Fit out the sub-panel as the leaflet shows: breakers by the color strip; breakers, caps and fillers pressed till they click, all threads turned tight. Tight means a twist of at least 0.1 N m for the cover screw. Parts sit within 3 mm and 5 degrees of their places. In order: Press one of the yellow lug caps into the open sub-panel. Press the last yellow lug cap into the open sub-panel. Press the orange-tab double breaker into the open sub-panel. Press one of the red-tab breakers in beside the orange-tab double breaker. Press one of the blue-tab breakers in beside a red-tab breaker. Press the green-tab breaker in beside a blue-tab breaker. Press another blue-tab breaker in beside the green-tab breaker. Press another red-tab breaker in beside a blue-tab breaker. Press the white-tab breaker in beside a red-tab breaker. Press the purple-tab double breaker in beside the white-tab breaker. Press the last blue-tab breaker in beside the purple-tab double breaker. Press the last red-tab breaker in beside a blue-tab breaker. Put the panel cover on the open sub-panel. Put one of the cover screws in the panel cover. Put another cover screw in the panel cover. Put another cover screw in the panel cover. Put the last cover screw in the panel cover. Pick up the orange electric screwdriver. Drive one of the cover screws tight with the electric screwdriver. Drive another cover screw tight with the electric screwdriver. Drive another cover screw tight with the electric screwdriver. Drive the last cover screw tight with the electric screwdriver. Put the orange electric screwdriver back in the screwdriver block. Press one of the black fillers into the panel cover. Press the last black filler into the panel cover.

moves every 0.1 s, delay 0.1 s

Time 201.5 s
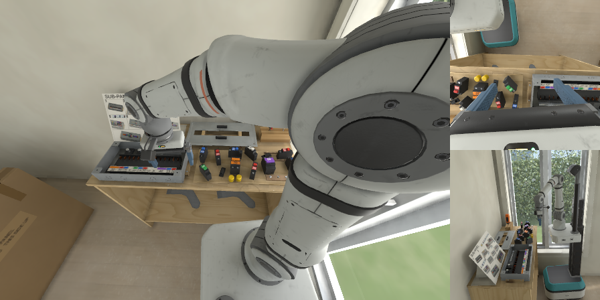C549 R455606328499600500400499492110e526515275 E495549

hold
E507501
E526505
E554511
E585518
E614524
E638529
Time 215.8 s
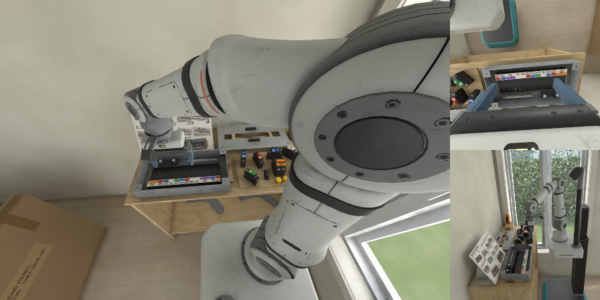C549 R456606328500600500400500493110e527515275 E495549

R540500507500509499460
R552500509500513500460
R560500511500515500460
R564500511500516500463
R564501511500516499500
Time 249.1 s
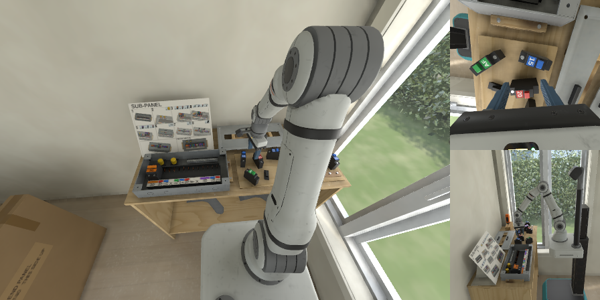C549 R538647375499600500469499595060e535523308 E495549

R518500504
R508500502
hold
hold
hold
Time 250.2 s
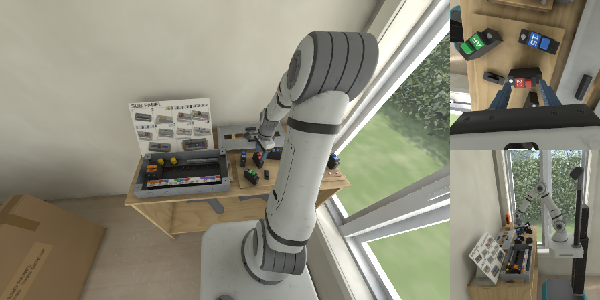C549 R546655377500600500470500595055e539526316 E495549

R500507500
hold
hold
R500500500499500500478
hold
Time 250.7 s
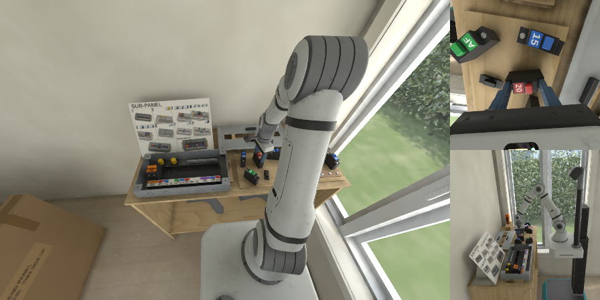C549 R546658377500600500470500595055e539527317 E495549

R500501500500500500500
hold
hold
hold
hold
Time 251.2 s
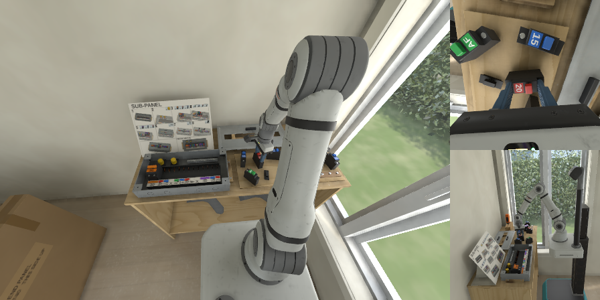C549 R546658377500600500470500595045e539527317 E495549

hold
R500494500
R500486500
R500471500
R498459499
R486453498500501500500
R471457496
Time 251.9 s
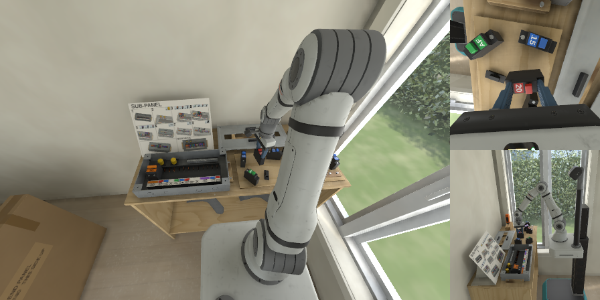C549 R545647376500600500470500595045e538523309 E495549

R454472493500502500500
R442489490500503500500
R436498489499504500500
R435500490500504500500
R435501490500503501500
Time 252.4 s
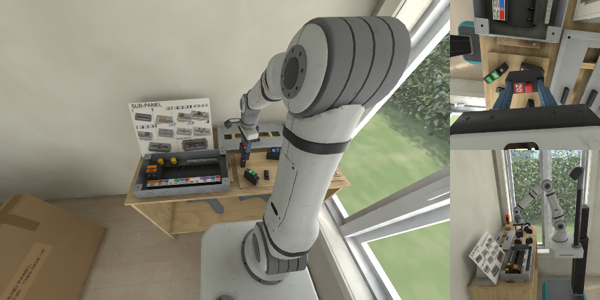C549 R521634373501600500474500597045e530519299 E495549

R435501490500503501500
R434500490500503501500
R434500490500504501500
R434500490500504501500
R435501490500503500500
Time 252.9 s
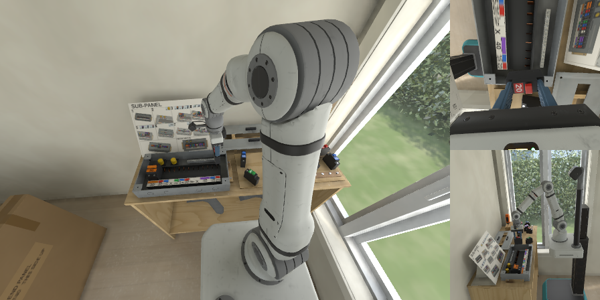C549 R486634368501600500480500598045e519520299 E495549

R434501490500503500500
R434501490500504501500
R434501490500504501500
R434502490500503501500
R435507490500503501500
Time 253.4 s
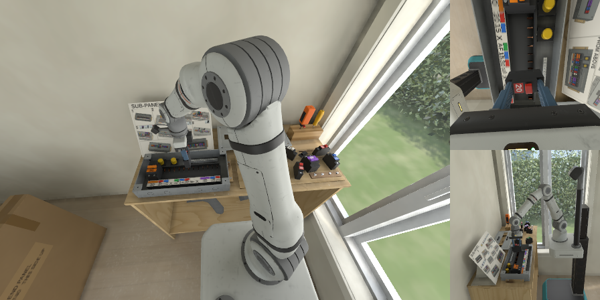C549 R451634362501600500487500599045e504525303 E495549

R438513491500503501500
R450523493500503500500
R464530495
R481527498500501501500
R493519500
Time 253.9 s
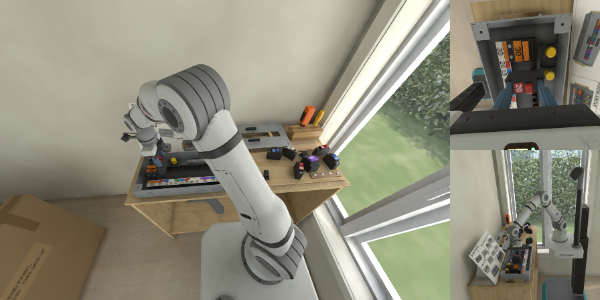C549 R423643358501600500491500600045e486536308 E495549

R499509500
R500503500
hold
hold
R498503500
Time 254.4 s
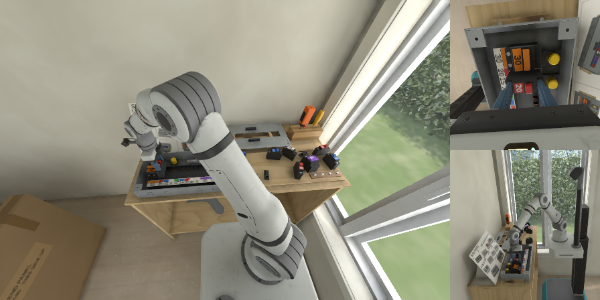C549 R421648357500600500492500600045e483538309 E495549

R495506500
R495509500
R498511500
R500512500
R500512500
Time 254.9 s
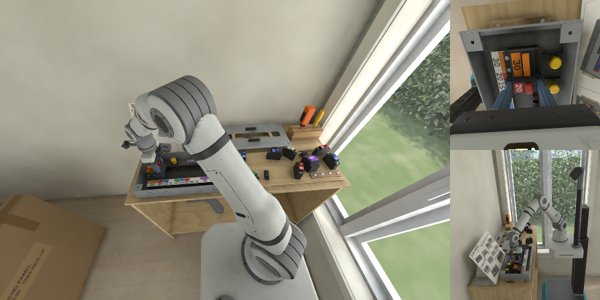C549 R420653358500600500492500600045e481540310 E495549

R500511500
R500510500
R500509500
R500509500
R500511500
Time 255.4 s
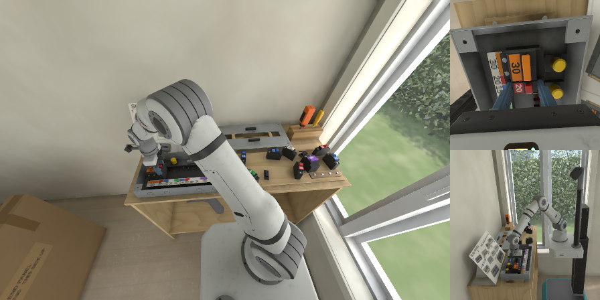C549 R419657358500600500492500600045e479543312 E495549

R500514500
hold
hold
R499507500500500500510
R499501500
R499499500
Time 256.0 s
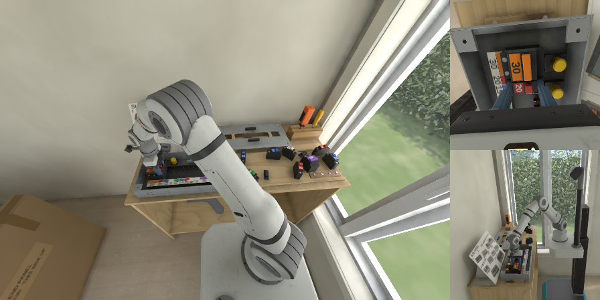C549 R419658358500600500492500600045e478543312 E495549

hold
R500499501
R500498500
R500494500
R502488500500500500505
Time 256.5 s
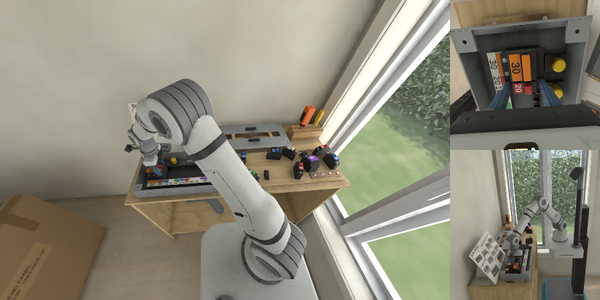C549 R420657358500600500492500600055e479542312 E495549

R509479502
R519475504500501499500
R536481507500502500500
R551491510500502500500
R560497512499503500500
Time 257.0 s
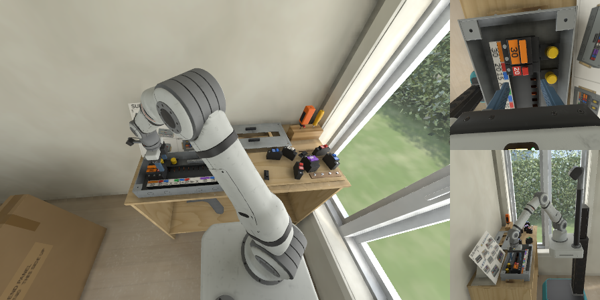C549 R428648359500600500493500600060e487536309 E495549

R561499512499503499500
R560500512500503499500
R561500512500503500500
R561500512500503500500
R561500512500503499500
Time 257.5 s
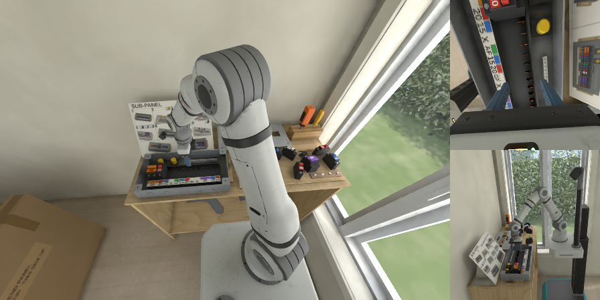C549 R460647366499600500498500600060e504528309 E495549

R560500512500502499500
R560500512500503499500
R560500513
R560500513500503499500
R560500513500503500500
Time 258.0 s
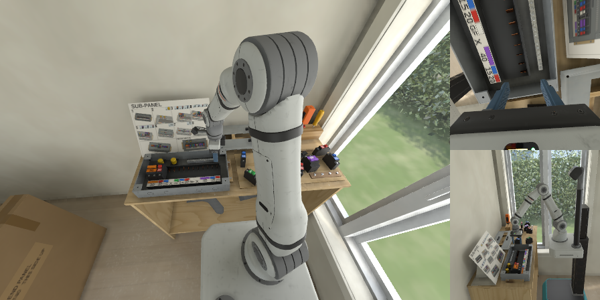C549 R492647372500600500503500600060e518524309 E495549

R558499512500503500500
R552500511500502499500
R542500509500502499500
R529500507
R518500504
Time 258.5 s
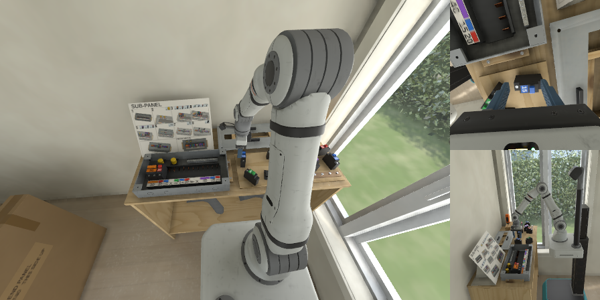C549 R520647378499600499508501600060e529524311 E495549

R508500502
hold
hold
R500500500
R500501500501500500495
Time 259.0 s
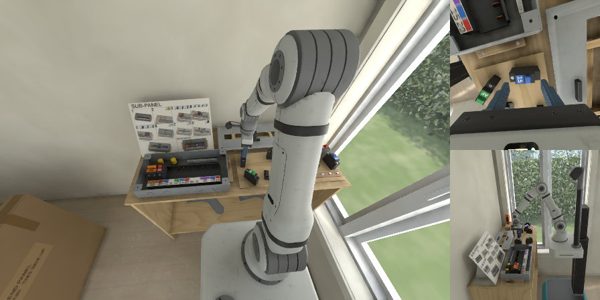C549 R525647379500600500508501600060e531524311 E495549

R500505500
R500510499
R500517499
R501520500
R500519500
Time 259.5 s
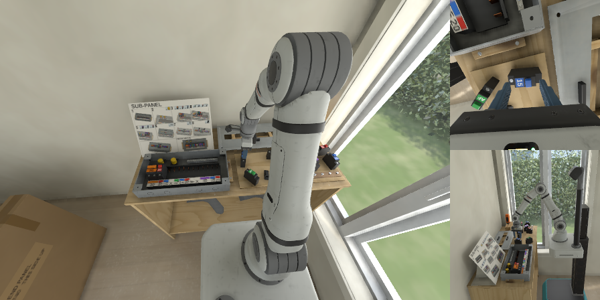C549 R525653379500600500508500600055e530525314 E495549

R500514500
R500507499
hold
R500500500
R500500500500500500478
hold
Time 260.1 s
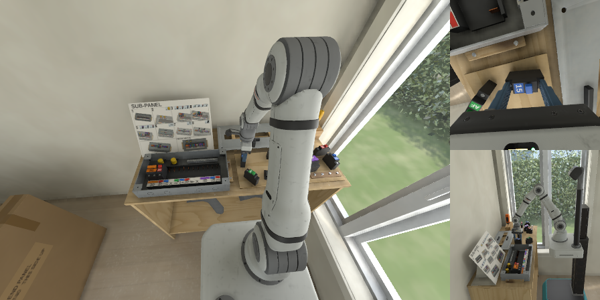C549 R525658379500600500508500600055e530527318 E495549

hold
hold
hold
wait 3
R500494500
R498487500
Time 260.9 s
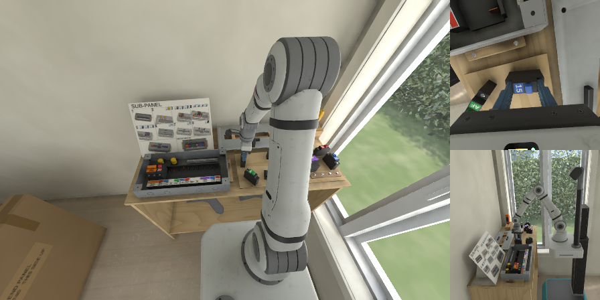C549 R525657379500600500508500600045e530527318 E495549

R493476499
R485468496500499500500
R470466494500498500500
R456470491500498500500
R446478488499497500500
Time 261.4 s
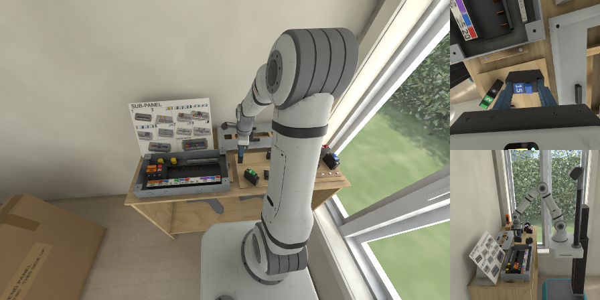C549 R518645377500600501507499600045e528523309 E495549

R442486487499497500500
R440493488500497500500
R440498487500497500500
R440500487500497501500
R439500487500497501500
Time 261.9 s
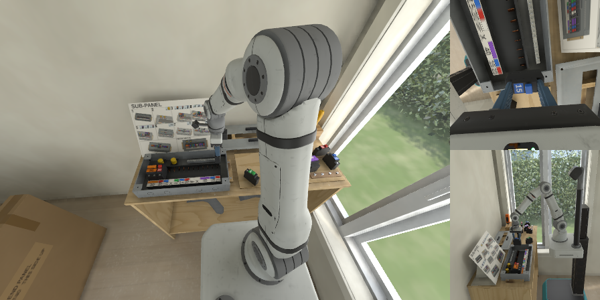C549 R488638371501600500502500600045e518522304 E495549

R439500487500497501500
R439501487500497500500
R439501487500497500500
R439501488500497501500
R440503488500497501500
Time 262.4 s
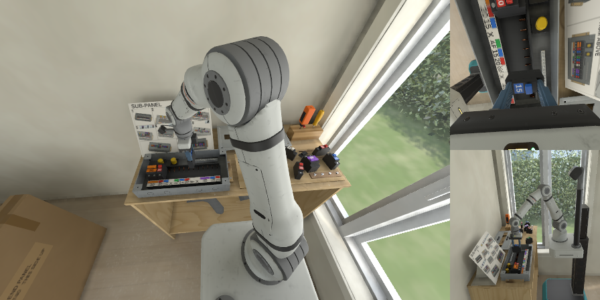C549 R456638364501600500496500600045e504526305 E495549

R443507488500497501500
R453516490
R466522493499498500500
R482521497
R493516499
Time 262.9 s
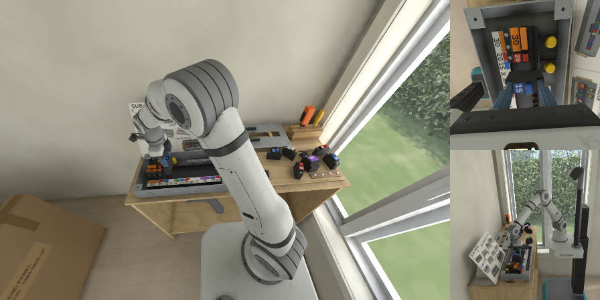C549 R430644359501600500492500600045e489534308 E495549

R499508500
hold
hold
R497502500
R495506499
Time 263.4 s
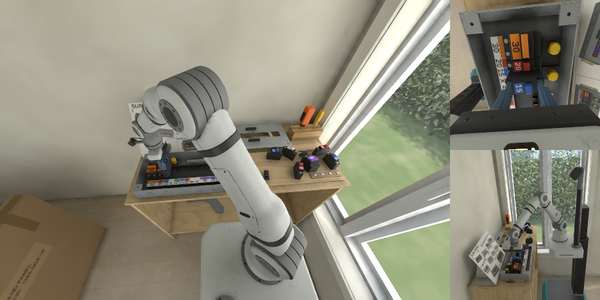C549 R427648358500600500491500600045e486536309 E495549

R495509499
R498511500
R500511500
R500512500
R500511500
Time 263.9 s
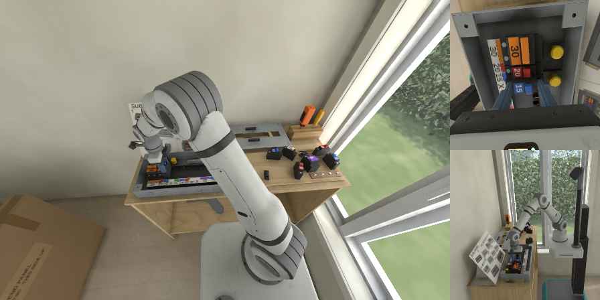C549 R426654358500600500491500600045e484539311 E495549

R500511500
R500509500
R500509500501500501500
R500511500
R500513500
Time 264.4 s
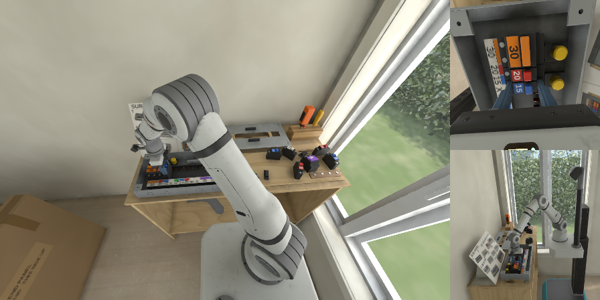C549 R426658358500600500491499600045e482540313 E495549

R499513501
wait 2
R499506501500501499510
R499501501
R499499501
R500499499
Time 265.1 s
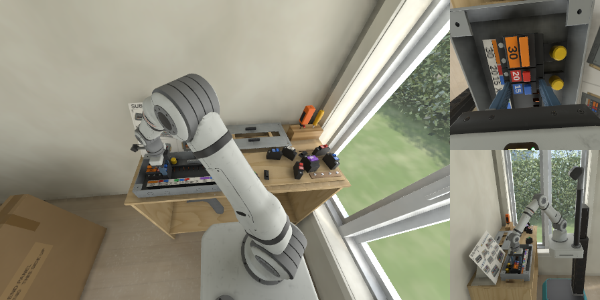C549 R426658358500600500492500600055e482540312 E495549

R500499499500500500500
R500498500
R500494500
R502488500500499500505
R509479499500498500500
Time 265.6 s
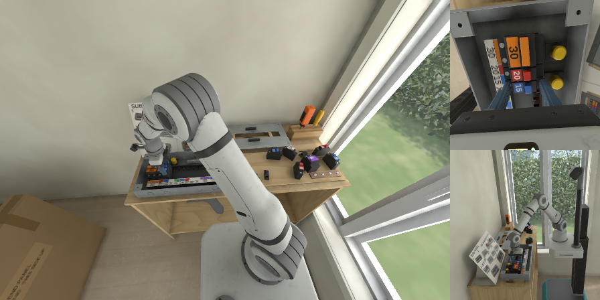C549 R426656358500600500492500600055e483540311 E495549

R519474499500497500500
R537480498500494500500
R553491496500490500500
R560498495499489500500
R562499495499489500500
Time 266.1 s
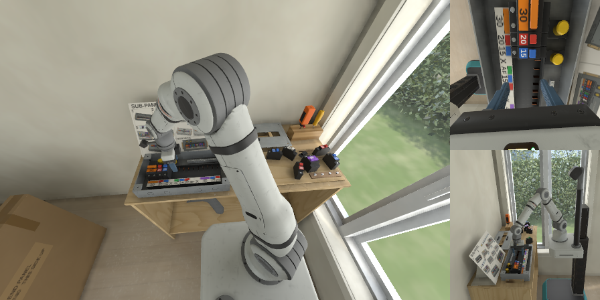C549 R447647357500600500478500598060e498529306 E495549

R562500495500488500500
R562500495500488500500
R562500496500488499500
R562500496500489499500
R562500496500489499500
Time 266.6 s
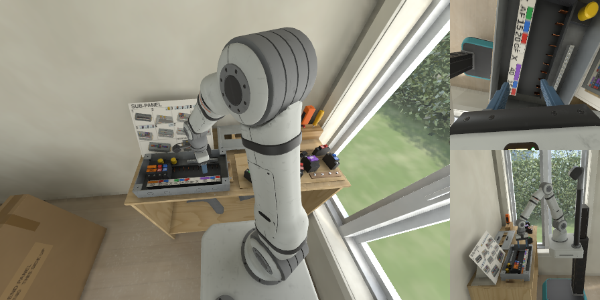C549 R476647355499600500460500592060e512522301 E495549

R561500495500488499500
R561500496500488499500
R561500496500489500500
R561500496499489500500
R560500496500489499500
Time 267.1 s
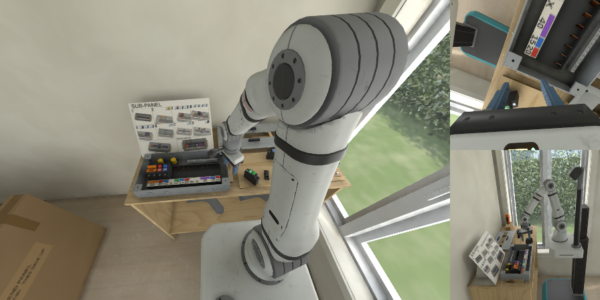C549 R509647352499600500442499581060e526518294 E495549

R553500497500490499500
R543500497500492499500
R530500498500494499500
R518500500500496499500
R509500500
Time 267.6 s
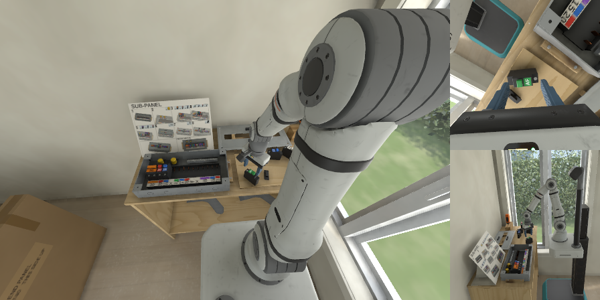C549 R531647350499600500430499572060e533517290 E495549

hold
hold
hold
R500505501500500500495
R500511502
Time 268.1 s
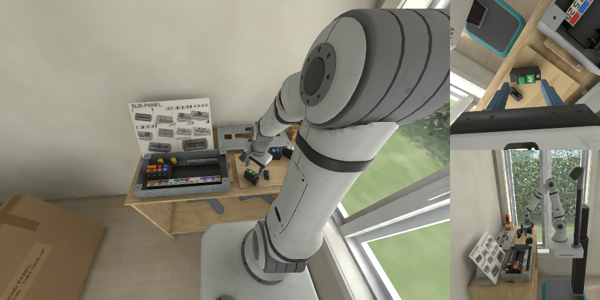C549 R533647350500600500430500571060e534517290 E495549

R501517502
R501520501
R500518500
R500514500
R500507500
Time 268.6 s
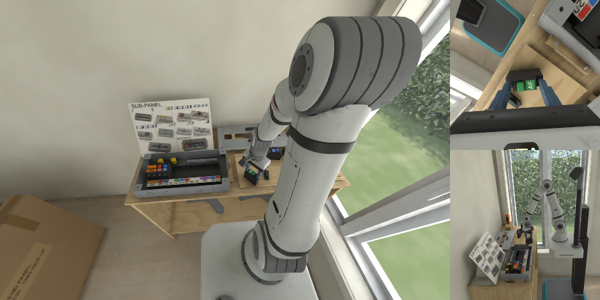C549 R533656351500600500430500571055e534519299 E495549

hold
R500500500500500500478
hold
hold
hold
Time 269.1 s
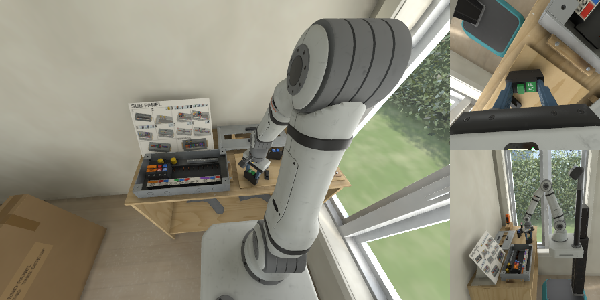C549 R533657351500600500430500571046e534520301 E495549

hold
hold
R500494500
R498486500500498500500
R493472500500494500500
R485462501500489500500
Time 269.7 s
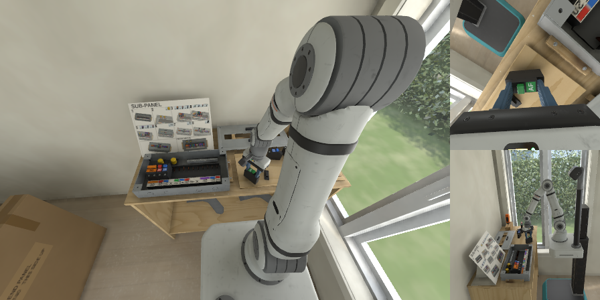C549 R533654351500600500428500570045e534519298 E495549

R471462502500479500500
R459470504500469500500
R452482505500464500500
R450492504500463500500
R450498504499462501500
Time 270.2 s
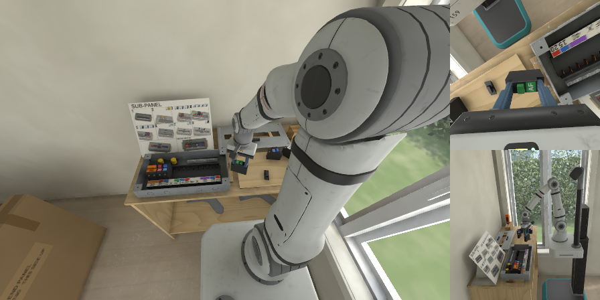C549 R514638353501600500404501528045e530516285 E495549

R450500505499462501500
R450501505500463501500
R450501504500463501500
R450500504500462501500
R450500505499462501500
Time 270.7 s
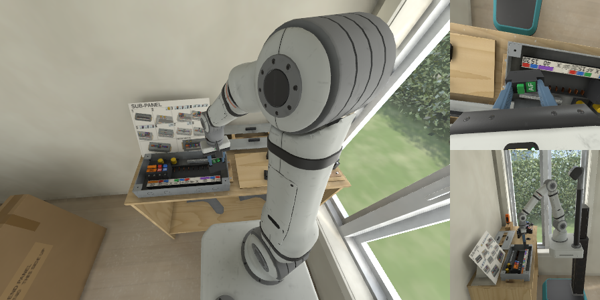C549 R487638355501600500408501461045e522518292 E495549

R450501505499462501500
R450501505500463500500
R450500504500463500500
R449500504500463501500
R450501505500463501500
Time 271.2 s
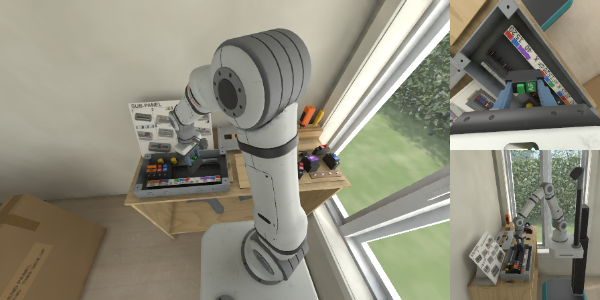C549 R461638357501600500453500412045e510522299 E495549

R451504505500464501500
R458513503500469501500
R468522502500476501500
R482523502500486500500
R493517501
